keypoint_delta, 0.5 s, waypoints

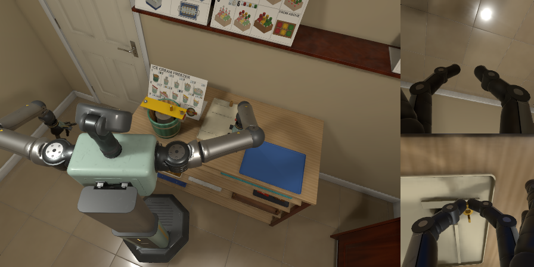R 270 1268 746, -2 100 -7, -28 -8 -96, 0, tips 0 -10 144, 23 82 143, 0 7 146, -23 87 141. L -847 1274 752, -1 100 1, -16 1 -99, 19, tips 0 19 145, 23 -102 129, 0 -17 147, -23 -103 129. Base. Camera 1327, 2 85 53, 100 -3 0

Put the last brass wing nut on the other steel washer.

R441412560500499497488499504t500506497i500496502m500490496r500499501 L500500500499500496500500505t500500500i500500501m500500500r500499499 B500500500
